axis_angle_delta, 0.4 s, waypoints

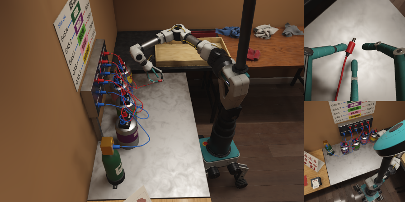R 396 -451 44, -53 -3 -85, -7 100 0, 37, tips 0 -25 200, 22 13 200, -21 12 199. Base. Camera 689 916 1181, -12 -70 -70, -98 19 -2

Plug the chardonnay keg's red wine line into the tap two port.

position: -0.1 0.0 -0.8; rotation: -0.28 -0.39 0.87 1.2; gripper: 3.1; thumb: 0.0 0.3 -0.1; index: -0.4 -0.2 -0.1; middle: 0.4 -0.2 -0.1
base: 0.0 0.0 0.0
